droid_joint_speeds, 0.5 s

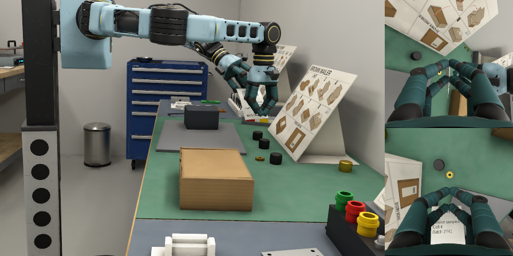R joints 85 60 -86 81 -93 88 21, 534 -383 147, 3 0 -100, -100 0 -3, 0, tips 19 -5 131, 19 8 131, -19 6 131, -19 -7 130. L joints 87 -9 -98 66 -125 35 20, 549 -266 200, 50 -65 -58, 0 -67 74, 0, tips 19 7 131, 19 -7 130, -19 -6 131, -19 7 130. Torso joints 763. Base. Camera 18 -1483 357, 26 94 -22, 96 -26 4

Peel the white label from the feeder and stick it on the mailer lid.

[0.00, 0.00, 0.00, -0.01, 0.00, 0.00, 0.00, 1.00, 0.000, 0.000, 0.000, 0.000, 0.000, 0.000, 0.000, 0.002, -0.001, 0.000, 0.000, 0.000, 0.00, 0.00, 0.00, -0.01, 0.01, 0.00, -0.01, 1.00, 0.000, 0.000, 0.000, 0.000, 0.000, 0.000, 0.000, 0.000, 0.000, 0.000, 0.000, 0.000, 0.000, -0.015, -0.032, -0.029]
